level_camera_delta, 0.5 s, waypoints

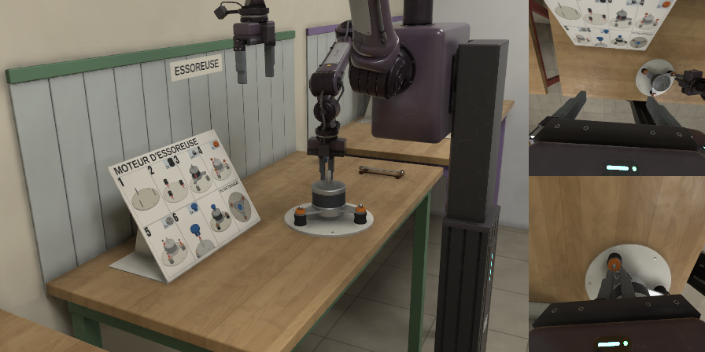R 172 520 1584, 0 100 0, 95 0 -32, 12. L -24 167 1297, 0 100 0, 52 0 85, 110. Base. Camera 619, -1 31 95, 100 3 0

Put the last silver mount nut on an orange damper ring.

R496513504500500500488 L500500500500500500500 B500500500
